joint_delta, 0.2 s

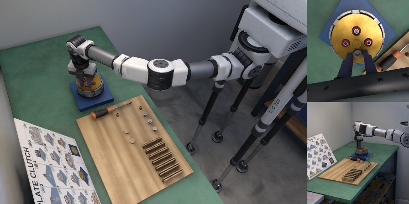R joints 5 95 99 59 81 84 66, 789 -371 104, 1 0 -100, -78 63 0, 26. Torso joints 672. Base. Camera 932 410 933, -35 -52 -78, -87 49 7

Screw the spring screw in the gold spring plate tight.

R496506510510491494211500 B500500500
